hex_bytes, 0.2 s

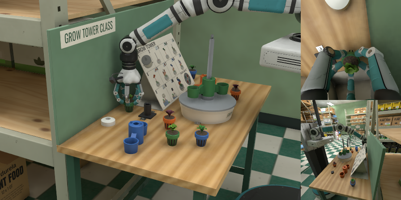R -83 603 1515, 0 100 0, 10 0 99, 44, tips 0 -30 146, 28 -9 146, 18 24 146, -18 25 146, -29 -10 146. Base. Camera 655, 1 37 93, 100 -2 0

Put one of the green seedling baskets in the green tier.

7F27C477F800800800D01800800800800800800800800800800800800800800800800800800
